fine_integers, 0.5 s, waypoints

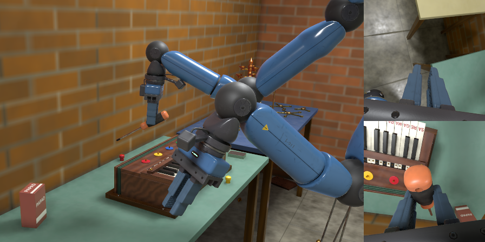R 644 -310 318, 6 3 -100, 12 99 3, 31. L 576 305 322, 46 8 -88, 58 -78 23, 15. Base. Camera 598 987 677, -4 -96 -27, -100 3 4
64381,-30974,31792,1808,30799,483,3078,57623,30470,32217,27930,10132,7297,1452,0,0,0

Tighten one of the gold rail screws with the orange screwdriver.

64381,-30974,31792,6737,30391,3588,0,57621,30482,32156,27968,10133,7311,1452,-1,11,1
